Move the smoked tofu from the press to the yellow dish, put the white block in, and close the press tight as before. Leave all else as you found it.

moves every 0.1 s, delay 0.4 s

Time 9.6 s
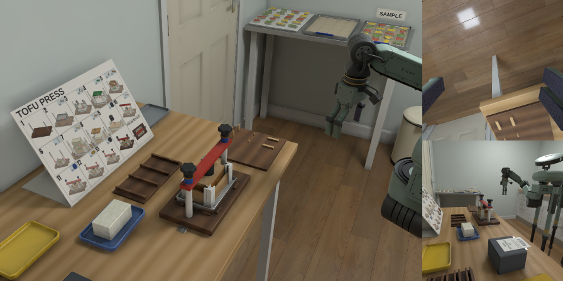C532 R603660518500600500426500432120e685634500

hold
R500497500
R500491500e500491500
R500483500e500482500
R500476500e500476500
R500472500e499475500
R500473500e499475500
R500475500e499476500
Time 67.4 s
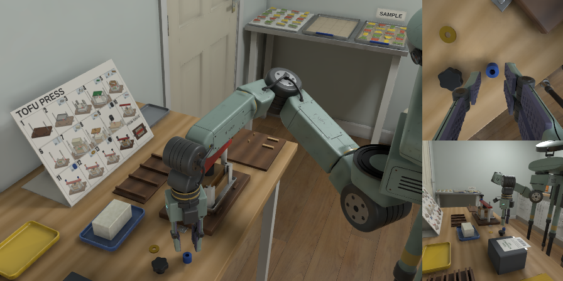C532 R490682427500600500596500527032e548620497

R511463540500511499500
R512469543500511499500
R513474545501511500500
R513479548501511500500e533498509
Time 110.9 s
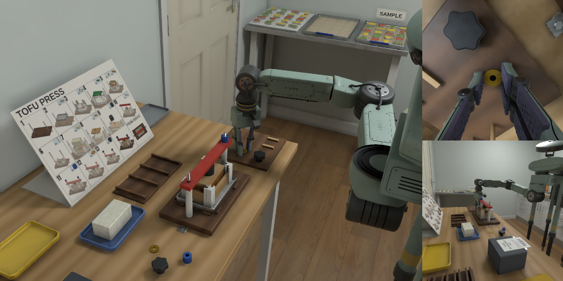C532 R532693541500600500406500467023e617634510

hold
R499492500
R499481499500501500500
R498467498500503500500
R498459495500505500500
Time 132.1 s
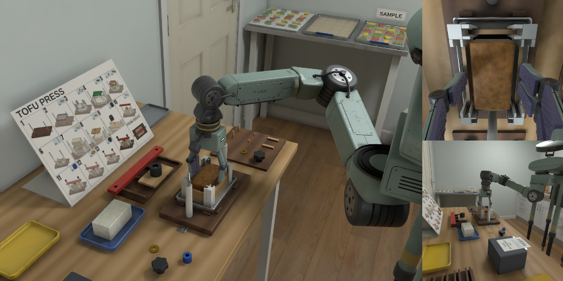C532 R502677485500600500411500546071e588623511

hold
hold
hold
hold
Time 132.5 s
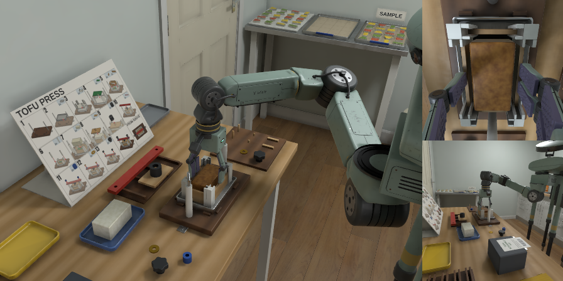C532 R502677485500600500411500545069e588623511

hold
hold
hold
hold
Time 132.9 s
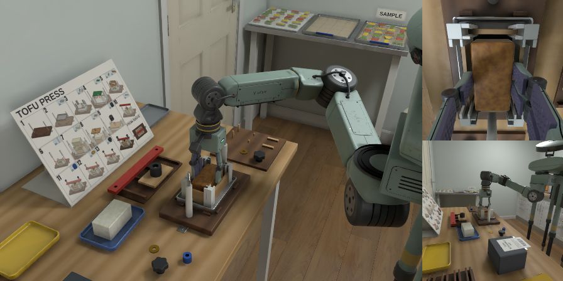C532 R502677485500600500411500545050e588623511

R500492500
R500483500
R500477500
R500477500
R500477500
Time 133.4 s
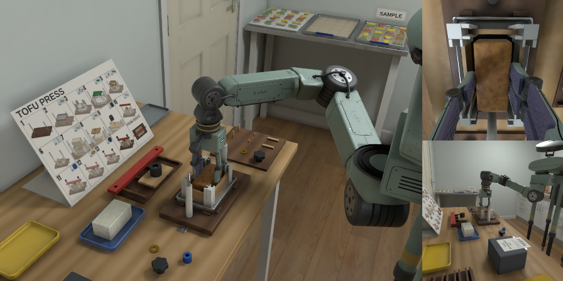C532 R502677485500600500411500545045e588623511

R499477500
R496478499
R491478498
R478481495
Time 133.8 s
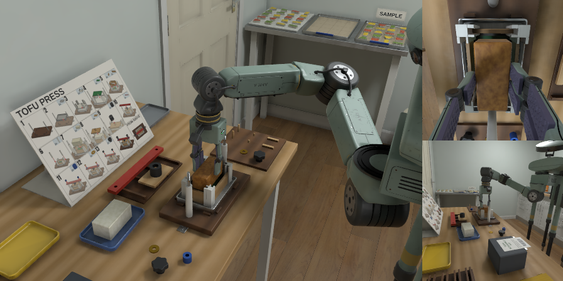C532 R502671485500600500411500545045e588620510

R464485492
R453491489
R448495488
R448499489
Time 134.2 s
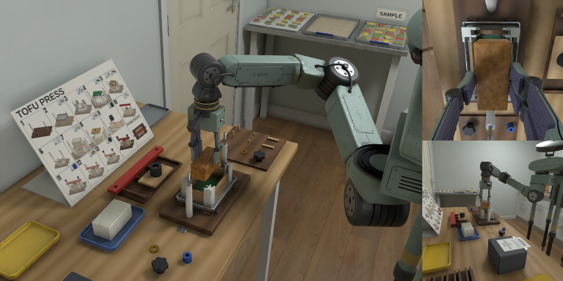C532 R500661485500600500411500545045e586616508

R453504490
R466508493
R479509496
R490506499
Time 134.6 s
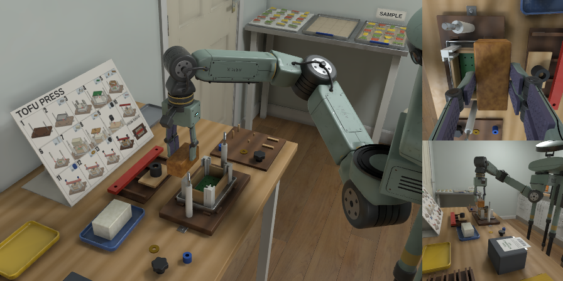C532 R482656481501600499411501545045e568614504

hold
hold
hold
hold
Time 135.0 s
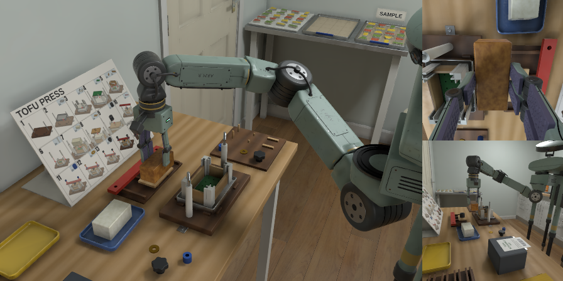C532 R467659478501600500411501545045e553615498

hold
R501499500
hold
hold
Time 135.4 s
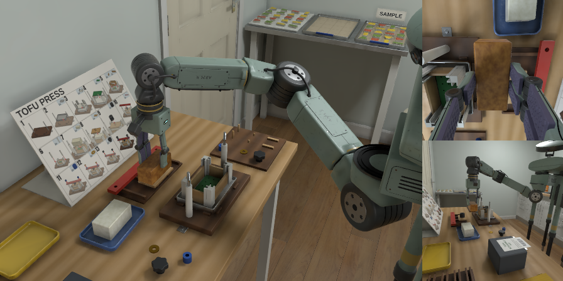C532 R467660478500600500411500545045e553616498

hold
B501502500
B507507500
B514515500
B522523500
B529530500
B535535500
B537539501
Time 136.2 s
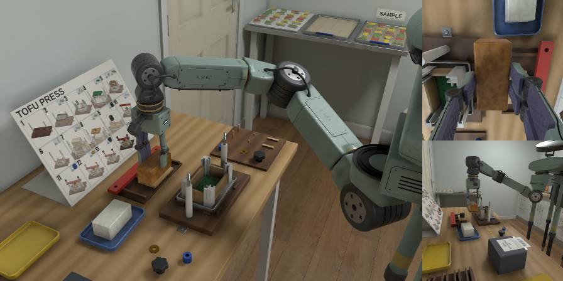C532 R466659478500600500411500545045e552616498

B538541501
B538540501
B536537500
B533534500
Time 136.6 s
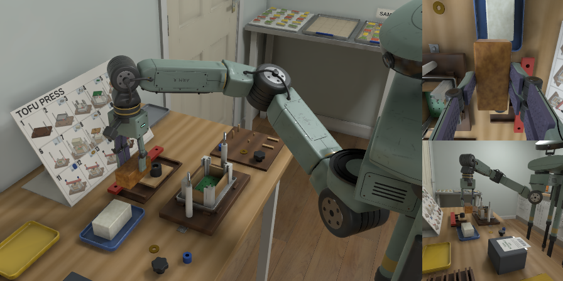C532 R451660473500600500411500545045e537616493

B528530500
B522523500
B514515500
B506506500
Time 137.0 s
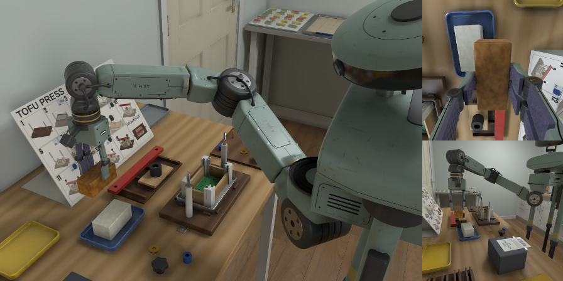C532 R429660465500600500411500545045e515616485

hold
hold
hold
hold
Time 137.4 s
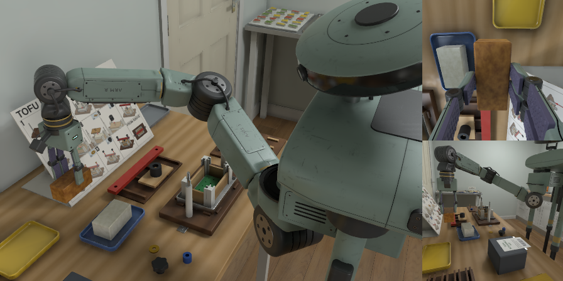C532 R416660460501600500411500545045e502616480

hold
hold
R492503493
R483508484
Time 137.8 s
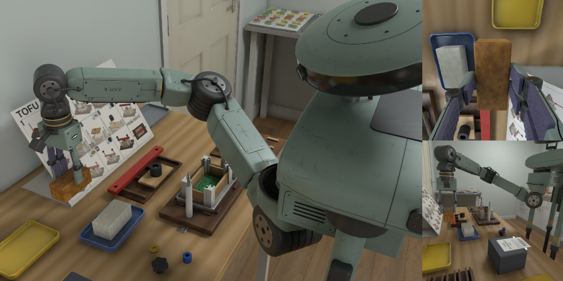C532 R416660460500600500411500545045e502616480

R473514474
R468517469
R464520465
R462522464
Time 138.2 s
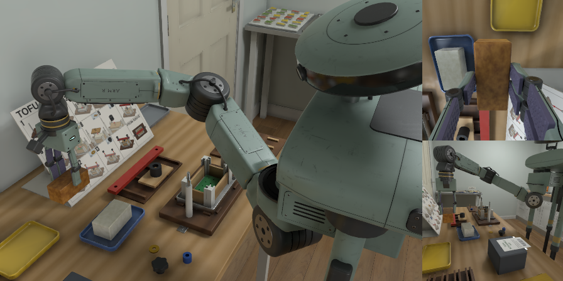C532 R414661458500600500411500545045e501616480

R464524466
R468523470
R477520478500501501500
R487515488
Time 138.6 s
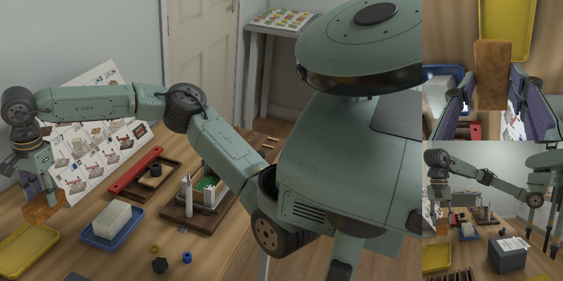C532 R400668446501600500411501545045e487620472

R494508495
hold
hold
hold
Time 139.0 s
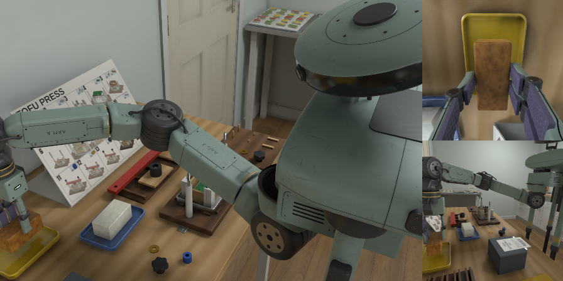C532 R388678435501600500411501545045e474625462

hold
R501505499
R501511497500499500500
R500514498
R500512499
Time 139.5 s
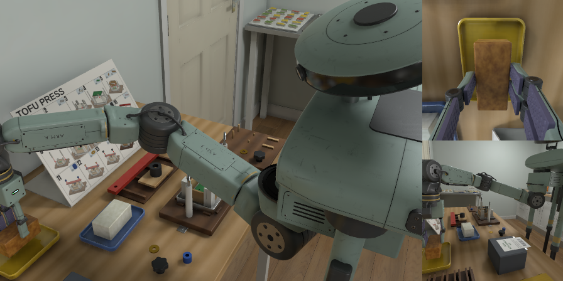C532 R387679434500600500411500545045e473627461

R500508500
R500505500500500500521
R500502500
hold
